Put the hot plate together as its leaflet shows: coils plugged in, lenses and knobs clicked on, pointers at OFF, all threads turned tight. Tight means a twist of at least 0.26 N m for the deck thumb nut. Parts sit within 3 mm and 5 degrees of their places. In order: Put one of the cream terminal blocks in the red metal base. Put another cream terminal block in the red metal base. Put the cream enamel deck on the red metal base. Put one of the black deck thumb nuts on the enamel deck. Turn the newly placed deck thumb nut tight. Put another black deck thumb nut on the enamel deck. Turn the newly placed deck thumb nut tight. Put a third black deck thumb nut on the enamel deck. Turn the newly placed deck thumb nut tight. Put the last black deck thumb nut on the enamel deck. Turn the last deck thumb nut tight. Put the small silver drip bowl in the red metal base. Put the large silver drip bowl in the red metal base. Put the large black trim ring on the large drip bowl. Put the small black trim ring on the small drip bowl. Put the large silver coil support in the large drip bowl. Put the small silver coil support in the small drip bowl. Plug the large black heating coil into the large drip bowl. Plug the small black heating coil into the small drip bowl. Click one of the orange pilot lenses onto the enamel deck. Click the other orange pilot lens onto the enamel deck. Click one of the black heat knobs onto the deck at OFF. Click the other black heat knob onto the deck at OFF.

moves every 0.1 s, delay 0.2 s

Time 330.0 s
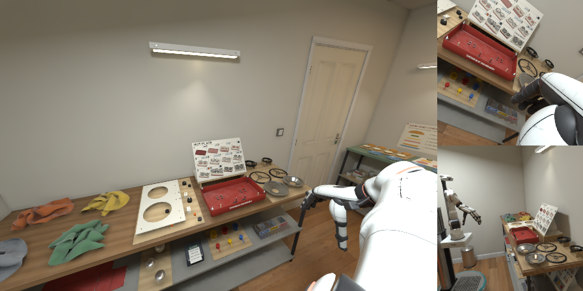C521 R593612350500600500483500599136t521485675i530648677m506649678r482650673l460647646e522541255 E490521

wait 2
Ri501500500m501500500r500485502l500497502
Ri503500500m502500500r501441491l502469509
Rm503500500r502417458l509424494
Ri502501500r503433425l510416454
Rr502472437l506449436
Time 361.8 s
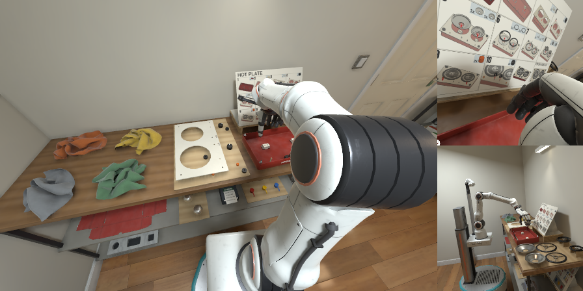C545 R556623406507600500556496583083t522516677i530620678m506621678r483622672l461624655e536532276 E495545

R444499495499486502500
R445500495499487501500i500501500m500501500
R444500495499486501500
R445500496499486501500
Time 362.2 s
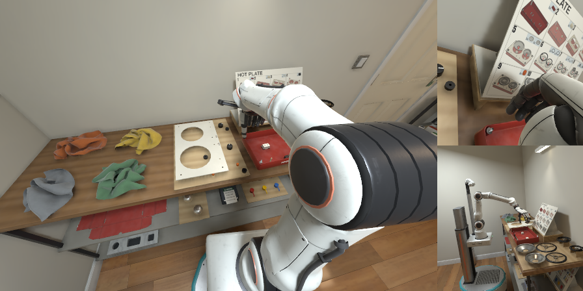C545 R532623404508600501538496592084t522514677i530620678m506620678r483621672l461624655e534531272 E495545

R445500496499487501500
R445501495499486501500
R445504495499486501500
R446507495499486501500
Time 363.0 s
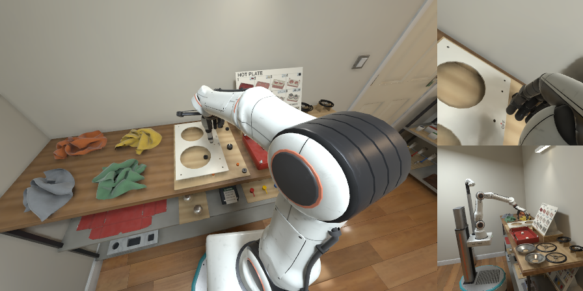C545 R484628400509600501496499600085t522513677i530620678m506620678r483621672l461624655e529532278 E495545

R462518496500488501500
R473514497500491501500
R487507499
R498501500
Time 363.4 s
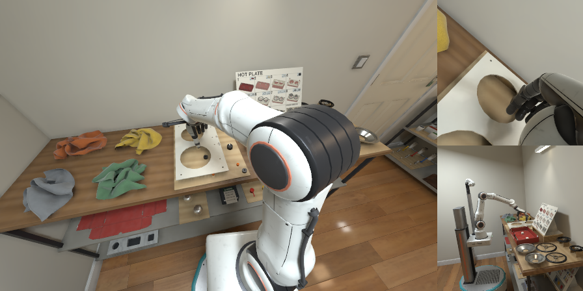C545 R467636399510599502478500598085t522513677i530620678m506620678r483621672l461624655e524534283 E495545

hold
hold
hold
hold
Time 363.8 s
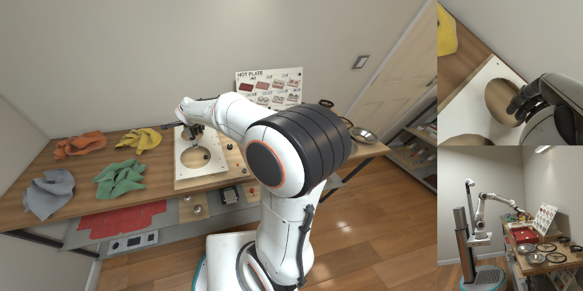C545 R466636399509600502477500597085t522513677i530620678m506620678r483621672l461624655e524534284 E495545

R502498500
hold
R502499499
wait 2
R497507503
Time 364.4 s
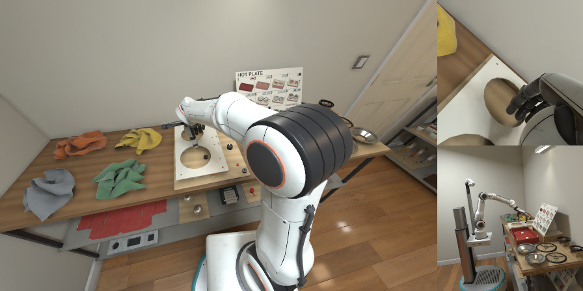C545 R467636399509600502477500597085t522513677i530620678m506620678r483621672l461624655e524534284 E495545

R493515506
R493518505
R496516503
R500515500
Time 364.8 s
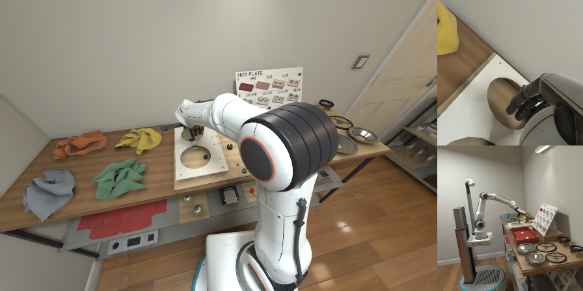C545 R464641401509600502477500597085t522513677i530620678m506620678r483621672l461624655e521536287 E495545

R501514499
R501508499
hold
hold
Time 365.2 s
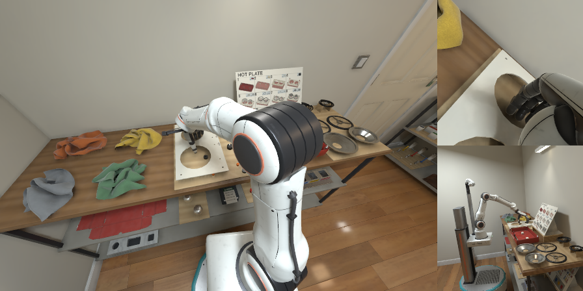C545 R464647401509600502477500597085t522513677i530620678m506620678r483621672l461624655e520537290 E495545

Rt500503500i500498500m500497500r500497500l500498500
Rt500505500i500496500m500495500r500495500l500496500
Ri500496500m500495500r500495500l499496500
Rt500504500i500495500m500495500r500495500l499496500
Rt500504500i500495500m500495500r500495500l500496500
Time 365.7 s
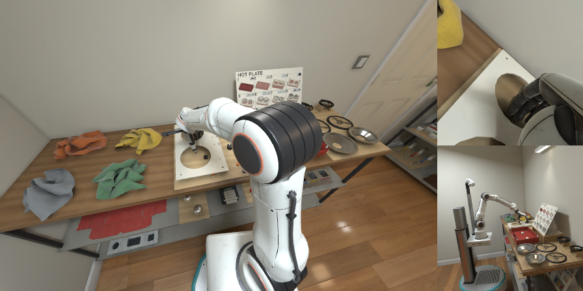C545 R464647401509600502477500597078t522517677i530617678m506616678r483618672l461621655e520537290 E495545

Ri500495500m500495500r500495500l500496500
Rt500504500i500495500m500495500r500495500l500496500
Rt500504500i500495500m500495500r500495500l500496500
Rt499504500i500494500m500495500r499500500l500496500
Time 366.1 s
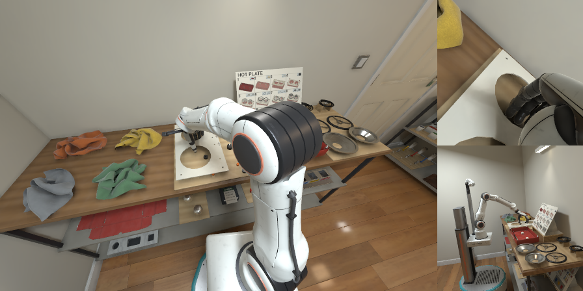C545 R464647401509600502477500597069t522521677i530612678m506611678r483612672l461616655e520537290 E495545

Rt499504500i500494500m500495500r500501500l500496500
Rt500504500i500494500m500495500r500501500l500496500
Rt500504500i500494500m500495500l500496500
Rt500504500i500494500m500495500l500496500
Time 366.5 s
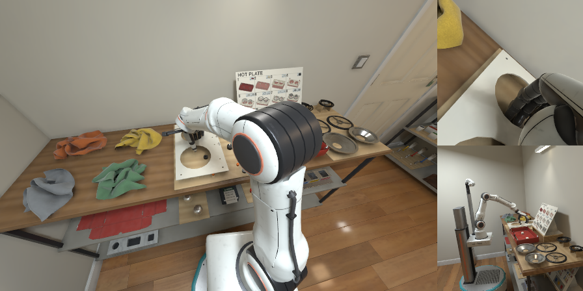C545 R464647401509600502477500597056t521526677i530604678m506603678r482611673l461610655e520537290 E495545

Rt500504500i500494500m500495500l500496500
Rt500505500i500494500m500495500l500496500
Rt500505500i500494500m499500500l500495500
Rt500505500i500494500m500501500l500495500
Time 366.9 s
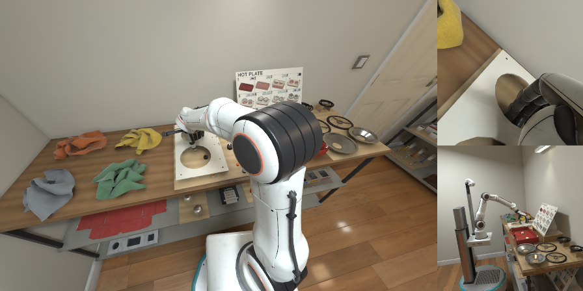C545 R464647401509600502477500597044t521531677i530596678m506597678r482611673l461605655e520537290 E495545

Rt500505500i500498500l500495500
Rt500505500i500499499l500495500
Rt500505500l500494500
Rt500504500l500494500
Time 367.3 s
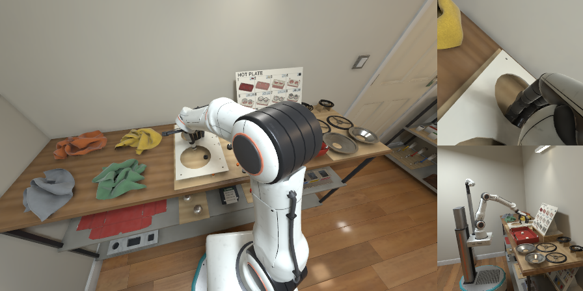C545 R464647401509600503477500597037t522537677i530593679m506598678r482611673l461598655e520537290 E495545

Rt500505500l500494500
Rt500500499i500499500m500499500l501500500
Rt500506498i500496499m500498499r500499500
Rt501512497i500492498m500496499r500498500
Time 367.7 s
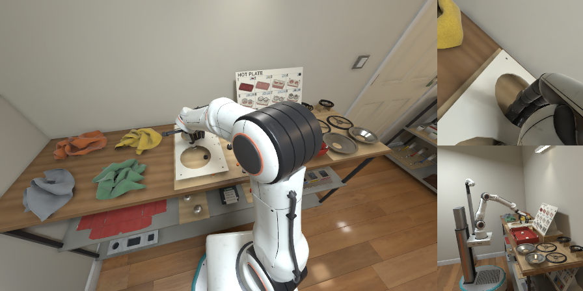C545 R464647401509600502477500597033t522542677i530594678m506598678r482611673l460591655e520537290 E495545

Rt501516496i500490498m500495499
R501498499i500491498m500496499r500497500
R499491499499500496500i500491498m500496499l500499500
R497484499498500491500
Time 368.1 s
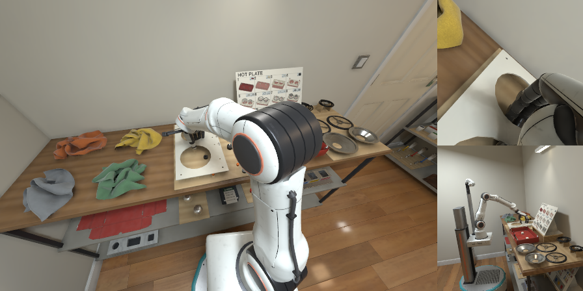C545 R464647401509600503477499597030t522543676i530592678m506596678r482611673l461593655e520537290 E495545

R495478499498499489500
R496476499499499489500m500495498r500497499
R496477500499499489500
R496479500498499489500m500493498r500497500l500499500
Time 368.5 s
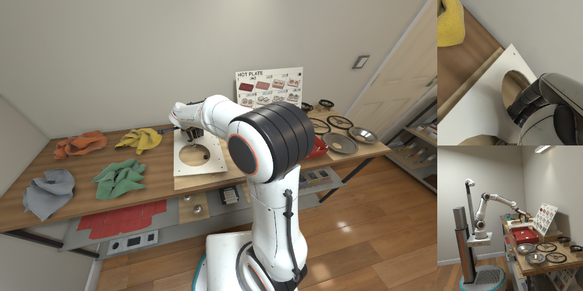C545 R463642401521598500477505597024t522547675i530588677m506597678r483609673l461592655e517538291 E495545

R495480499498499489500m500492498r500499500
R496480499499499489500r500499500
R496479499499499489500i500498500r500499500
R497481499498499490500t499507498m500493497l500499500
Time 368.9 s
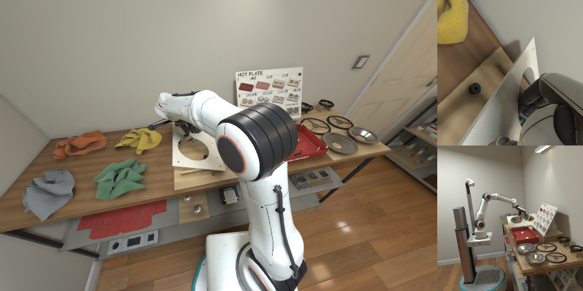C545 R462635401535594498477511597017t523551674i530585676m506595678r483606672l461591655e513539293 E495545

R497487499499499493500r500499500
R500494500t499508498i500498500m500494498r500499500
Rt499508498
hold
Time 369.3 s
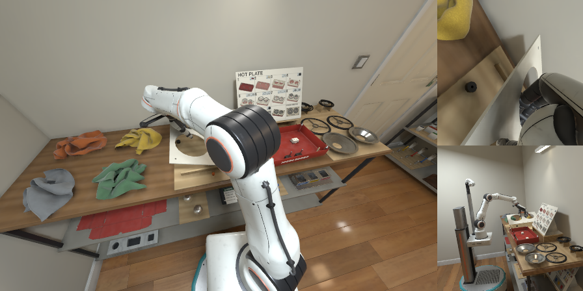C545 R461628401547588497478515596017t523551675i530584676m506594677r483606672l461590655e509541295 E495545

R501496498500501499500t499509497i500498499m500493497r500498500l500499500
R506491490500503498500
R513486481501506497500
R521484474501511496500
